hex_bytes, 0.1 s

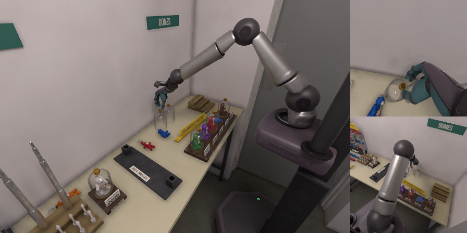R -91 490 888, -11 99 -9, -60 0 80, 30, tips 15 24 124, 24 70 125, 6 69 125, -10 40 66, -21 39 60. Base. Camera 1499, 0 54 84, 100 0 0

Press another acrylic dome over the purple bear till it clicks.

800800800800800800B01800800800800800800800800800800800800800800800800800800
